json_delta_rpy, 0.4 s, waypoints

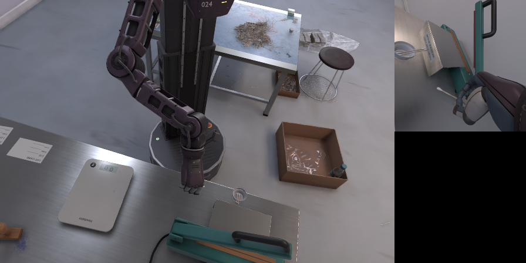R 586 -241 943, -2 -19 -98, 99 -14 1, 0, tips 15 33 90, 16 43 92, 6 36 58, -8 34 52, -18 33 46. Camera 859 -388 1650, -52 27 -81, 36 93 8

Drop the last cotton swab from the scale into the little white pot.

{"arm": {"position": {"x": 39.8, "y": 78.5, "z": 4.3}, "rotation": {"roll": -8.7, "pitch": 1.1, "yaw": 23.9}, "thumb": {"thumb_x": 0.1, "thumb_y": 2.2, "thumb_z": -1.2}, "index": {"index_x": 0.0, "index_y": -1.7, "index_z": -0.9}, "middle": {"middle_x": -0.1, "middle_y": 0.0, "middle_z": -0.1}, "ring": {"ring_x": -0.1, "ring_y": 0.1, "ring_z": -0.1}, "little": {"little_x": 0.2, "little_y": 0.0, "little_z": -0.1}}}
